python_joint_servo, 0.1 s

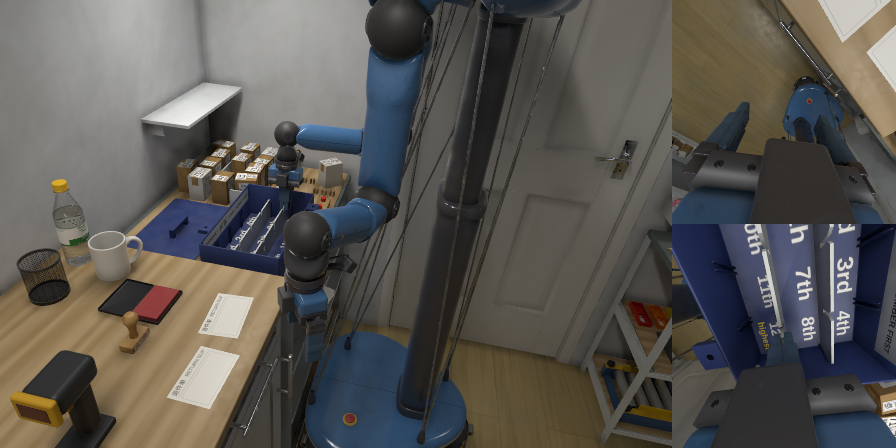R joints -20 -6 102 6 -94 -70, 382 -85 908, -1 10 -99, 100 0 -1, 3. L joints 75 -6 119 0 -113 -40, 160 510 1000, 0 0 -100, 56 -83 0, 94. Torso joints 834. Base. Camera 11 1117 1639, 14 -83 -53, -98 -21 6
right.servo_j([-0.342, -0.097, 1.774, 0.097, -1.648, -1.217])
right.gripper.move(0.003)
left.servo_j([1.303, -0.105, 2.078, -0.002, -1.975, -0.704])
left.gripper.move(0.094)
torso.move(0.834)
base.move(0.000, 0.000, 0.000)

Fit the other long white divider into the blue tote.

right.servo_j([-0.342, -0.096, 1.713, 0.097, -1.587, -1.222])
right.gripper.move(0.000)
